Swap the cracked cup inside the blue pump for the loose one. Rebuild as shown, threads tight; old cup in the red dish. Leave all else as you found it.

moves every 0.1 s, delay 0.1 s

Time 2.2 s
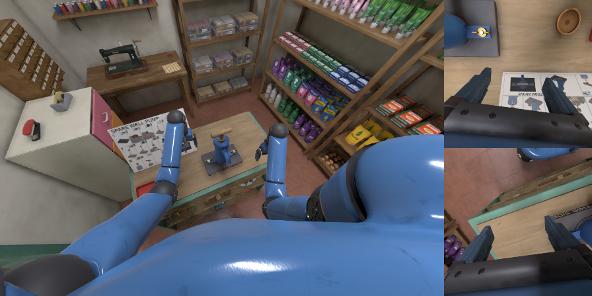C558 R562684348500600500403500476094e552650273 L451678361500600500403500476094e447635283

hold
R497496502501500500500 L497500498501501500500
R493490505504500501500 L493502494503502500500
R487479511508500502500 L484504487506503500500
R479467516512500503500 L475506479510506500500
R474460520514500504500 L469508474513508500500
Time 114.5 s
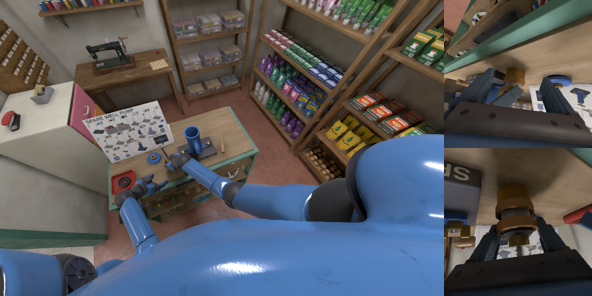C558 R419705353440571537448500415067e514639284 L410706325526571566407500537086e447652228

hold
hold
hold
hold
hold
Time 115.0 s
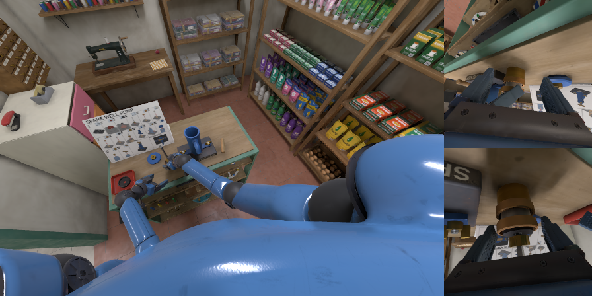C558 R418705353440571537448500415082e514639284 L410706325526571566407500537086e447652228

R500498500
R500492500
R501483500
R501470499
R500458499
R499452500499500499500
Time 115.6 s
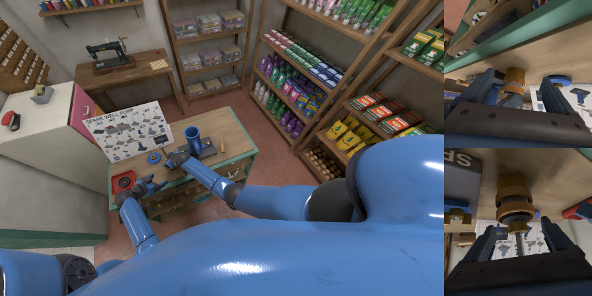C558 R419698353440571537448500415082e516641283 L410706325526571566407500537086e447652228

R500453500498500497460
R500462500496500493460
R500474500493500488460 L500500501500500500480
R500484500491500485500 L502498504500499500500
R500491500490500484460 L505495509500496500500
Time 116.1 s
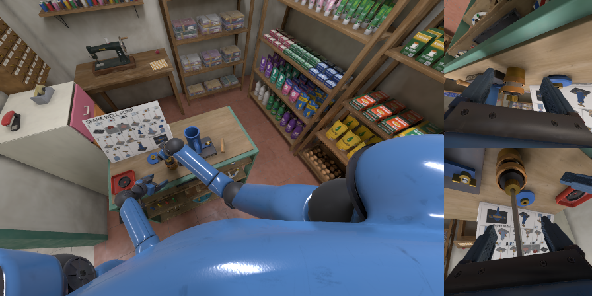C558 R419676353447579533448500415076e512638285 L410706326526571566407500537086e447652228

R501494499490500485468 L510490517500492500500
R502493499491500485500 L514486525500489500500
R502493499491500484500 L516485528501488500500
R502493499490500484500 L515485527501488500500
R502494498490500485500 L511489520500491500500
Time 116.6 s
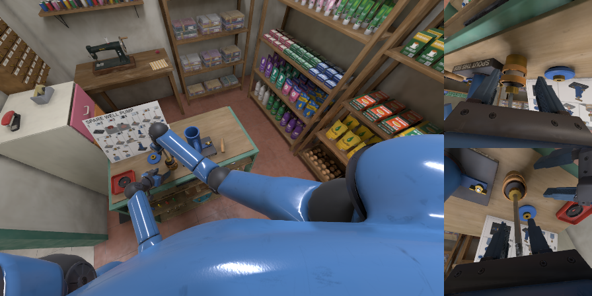C558 R419672353473595517448500415030e498625295 L416701336515571569402500521066e447652227

R501494499491500485500 L507493512500494500500
R501494499492500487500
R501494498494504490500
R502497498496523494500
R501498499498543499500
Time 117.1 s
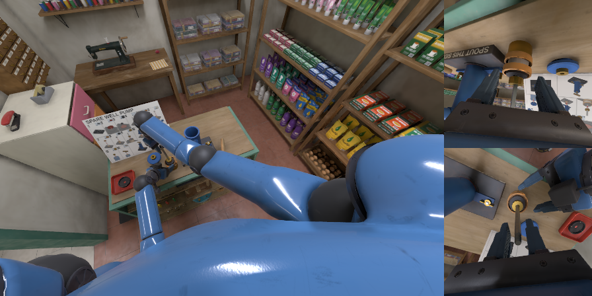C558 R420669352499600501445500416030e485603304 L419697342508571570401500511066e446652227

R501500500500552500500
R501500500500553500500
R500500500500553500500
R500500500500553500500 L500500501
R499499500501554500500
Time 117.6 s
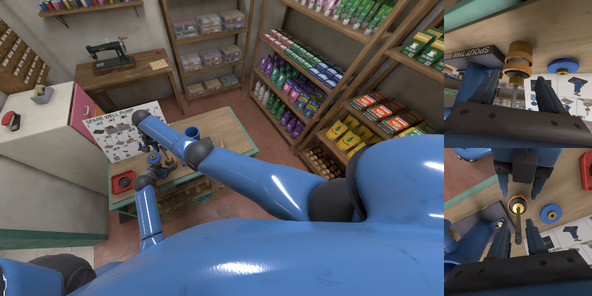C558 R420669352500600500400500494030e484601305 L419697342508571570401500512066e446652227

R500500500500554500500
R500500500500554500500
R500500500500554500500
R500499499500553500500
R500499500500553500500
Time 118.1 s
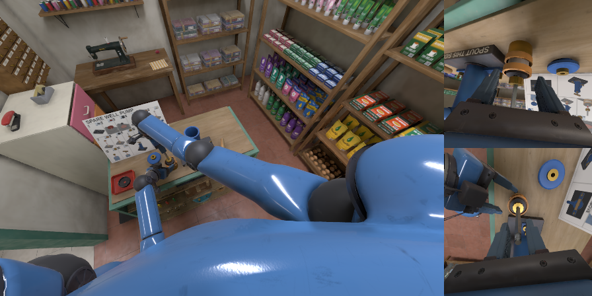C558 R420669352500600500444500583030e484600305 L419697342508571570401500512066e446652228

R500500500501554500500
R500500500501550500500
R500500499500530500500
R500499500500510500500
hold
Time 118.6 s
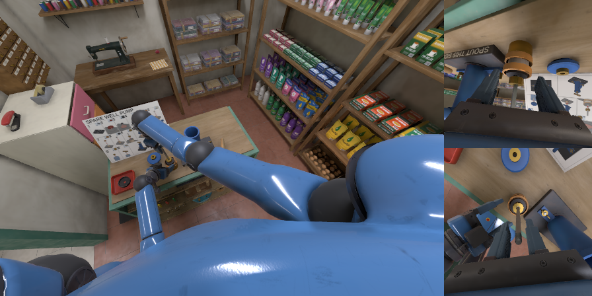C558 R420669352500600500527500596030e484601305 L419697342508571570401500512066e446652228

R500500500500500500500
hold
hold
R501500500500498500500 L501499506
R501500500500497500500 L502500514
L503500520
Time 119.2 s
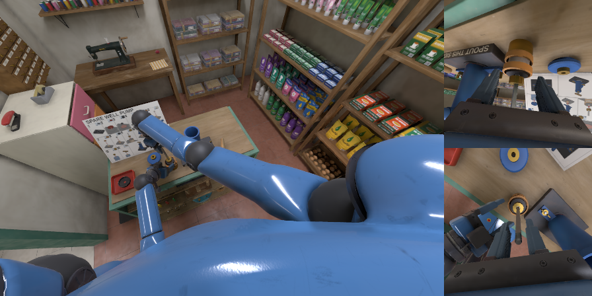C558 R420669352500600500527500596030e484601305 L420697344508571570401500512066e446652229

R500500500500500500476 L502500522500500500460
R500500500500500500500 L502500520500500500460
L502500516500500500460
L501499509500500500500
L501499502500500500460
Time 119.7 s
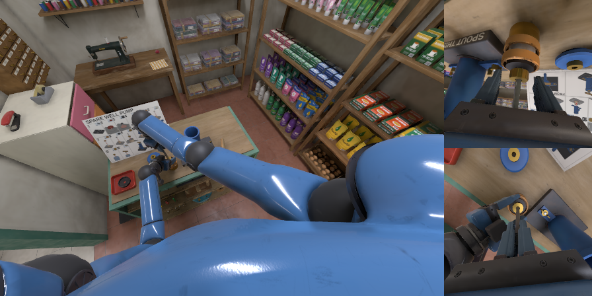C558 R420669352500600500526500596009e484601304 L421698354508571570401500512052e442651237

L500499499500500500462
R500499500500500500495 L500499499500500500469
hold
hold
hold
R500499500500477500500
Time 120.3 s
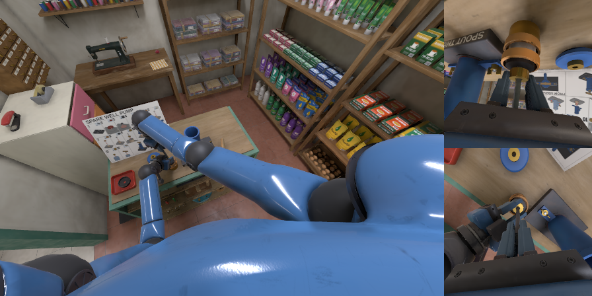C558 R420669352500600500526500596009e484601305 L421697355508571570401500512031e442651238

R500499500500454500500
R500499500500447500500 L500500499
R500499499500447500500
R500499499500447500500
R500499499500447500500
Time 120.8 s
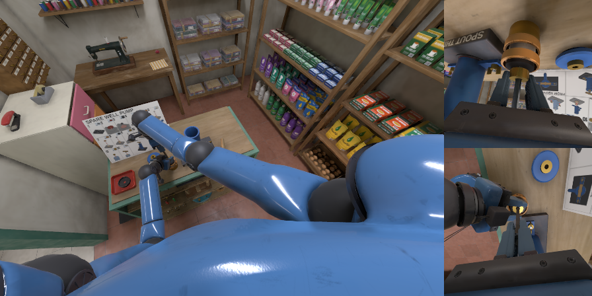C558 R420669352500600500445500583009e484601304 L421697355508571570401500512031e442651238

R500499500500446500500
R501499500499446500500
R500499501500447500500
R500499500500447500500 L500500499500500500500
R500499499500446500500 L500500498
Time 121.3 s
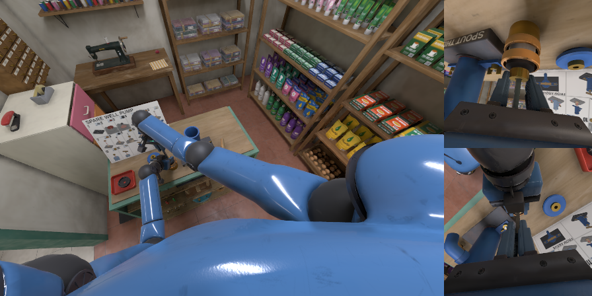C558 R420669352500600500400500497009e484601304 L421698355508571570401500511031e442651238

R500499499500446500500
R500499499500447500500
R500499499500447500500
R500499500500446500500
R500499500500447500500
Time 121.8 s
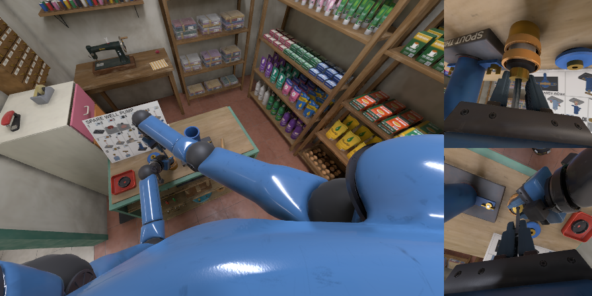C558 R420669352500600500451500413009e485602304 L420698355508571570401500511031e442651238

R500499500500447500500
R500499499500446500500
R500499499500446500500
R500499499500447500500
R500499499500447500500
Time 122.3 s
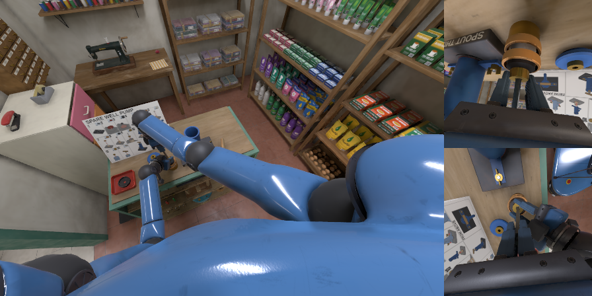C558 R420669352500600500549500413009e484601305 L421698355508571570401500511031e442651238

R500499499500446500500 L501500499
R500499499500446500500
R501499499500447500500
R501499500500447500500
R501499500500446500500
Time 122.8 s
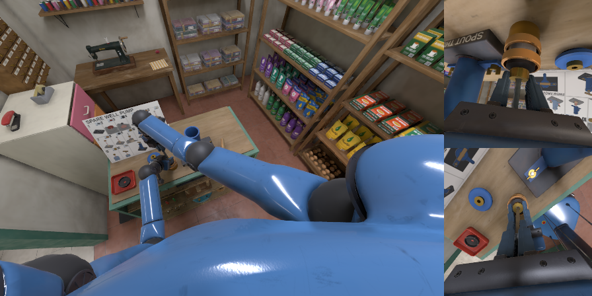C558 R421669352500600500600500496009e484601305 L421698355508571570401500511031e442651238

R500499500500446500500
R500499500500450500513
R500499500500469500500
hold
hold
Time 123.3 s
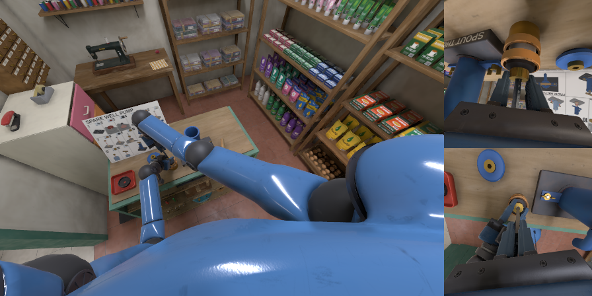C558 R420669352500600500573500568013e484601305 L421698355508571570401500512031e442651238

R500499499500500500500
hold
R500500499500504500500
R500500500500522500500
R500500500500541500500
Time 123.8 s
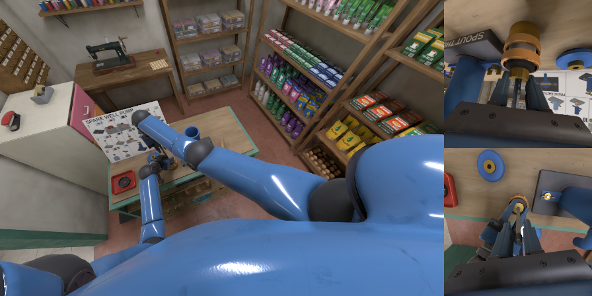C558 R420669352500600500578500563022e484601305 L421698355508571570401500512031e442651238

R500499499500550500500
R501499499500551500500
R500500499500551500500
R500500500500551500500
R500499500500551500500
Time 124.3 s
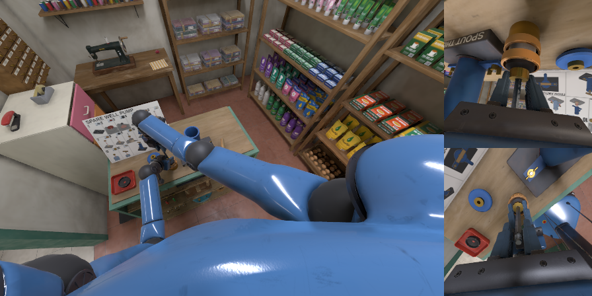C558 R420669352500600500596500474022e484601305 L421698355508571570401500512031e442651238

R500499499500551500500
R500500499500551500500
R500500499500551499500
R501500500500551499500
R500499500500551500500
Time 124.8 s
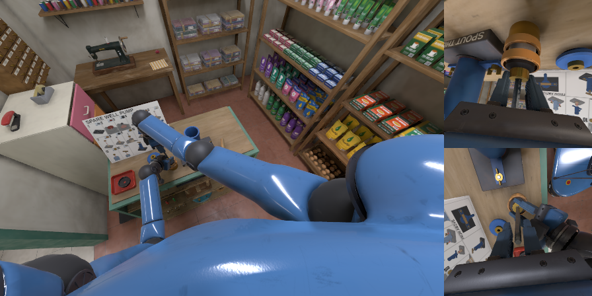C558 R420669352500600500532500405022e484601305 L421698355508571570401500512031e442651238

R500499499500551500500
R500499499500551500500
R500500499500552500500
R500500500500551500500
R500499500500551500500
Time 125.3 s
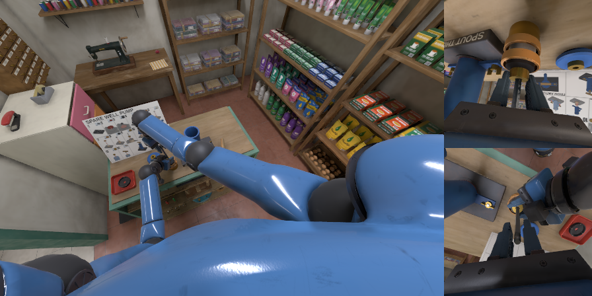C558 R420669352500600500439500421022e484601305 L421698355508571570401500512031e442651238

R500499500500551500500
R500500499500551500500
R500500499500551500500
R500499499500551500500
R500499500500551500484
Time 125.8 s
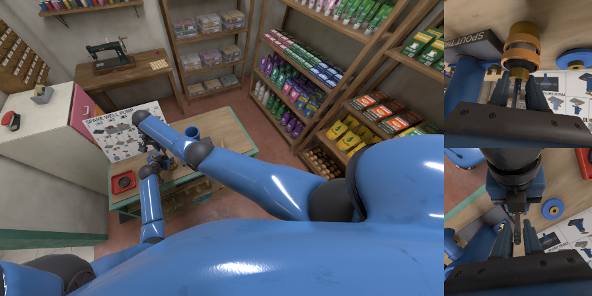C558 R420669352500600500400500507022e484601305 L421698355508571570401500512031e442651238

R500500500500551500500
R500500499500547500500
R500499499500529500500
R500499500500510500500
hold
